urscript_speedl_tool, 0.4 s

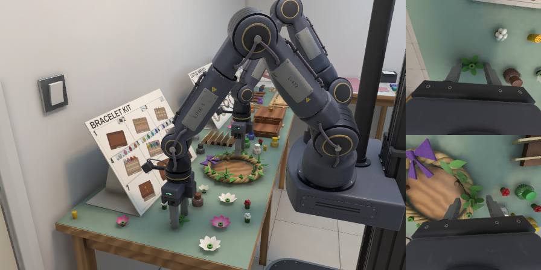R 139 506 1138, 0 100 0, 33 0 94, 58. L -66 534 747, 0 100 0, 36 0 93, 51. Base. Camera 549, 0 36 93, 100 1 0

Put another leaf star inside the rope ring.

speedl(in_tool([0.008, 0.003, -0.066, 0.00, 0.00, 0.00]), a=5) # right
rq_move(121) # right
speedl(in_tool([0.001, 0.001, -0.065, 0.00, 0.00, 0.00]), a=5) # left
rq_move(143) # left
set_base([0.000, 0.000, 0.000])
